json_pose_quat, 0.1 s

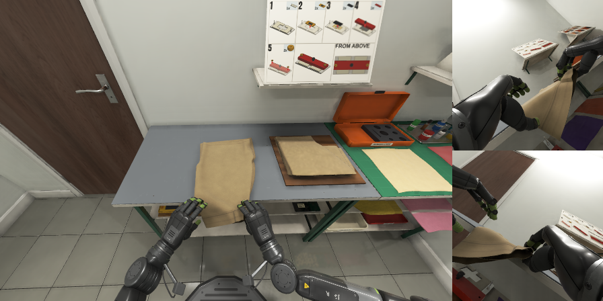R 375 -57 16, 80 38 -46, 42 20 89, 2, tips 16 40 123, 21 56 125, 4 57 125, -12 51 122, -28 52 109. L 355 90 20, 72 -46 -52, -43 28 -86, 64, tips 15 -7 125, 21 -86 126, 4 -87 125, -13 -87 121, -28 -89 109. Base. Head 0 41. Camera 102 -1 584, 71 0 -70, 0 -100 0
{"right": {"position": [0.375, -0.057, 0.016], "rotation": [0.279, 0.458, 0.722, 0.437], "gripper": 0.002, "thumb": [0.016, 0.040, 0.123], "index": [0.021, 0.056, 0.125], "middle": [0.004, 0.057, 0.125], "ring": [-0.012, 0.051, 0.122], "little": [-0.028, 0.052, 0.109]}, "left": {"position": [0.355, 0.090, 0.020], "rotation": [0.236, -0.415, 0.766, -0.431], "gripper": 0.064, "thumb": [0.015, -0.007, 0.125], "index": [0.021, -0.086, 0.126], "middle": [0.004, -0.087, 0.125], "ring": [-0.013, -0.087, 0.121], "little": [-0.028, -0.089, 0.109]}, "base": [0.000, 0.000, 0.000], "head": [-0.001, 0.721]}

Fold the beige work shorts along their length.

{"right": {"rotation": [0.279, 0.458, 0.723, 0.436], "gripper": 0.000, "thumb": [0.017, 0.055, 0.117], "index": [0.020, 0.045, 0.121], "middle": [0.004, 0.052, 0.122], "ring": [-0.012, 0.050, 0.121]}, "left": {"position": [0.358, 0.089, 0.023], "rotation": [0.250, -0.434, 0.751, -0.430], "thumb": [0.015, -0.008, 0.124], "ring": [-0.012, -0.087, 0.122]}, "head": [0.001, 0.721]}
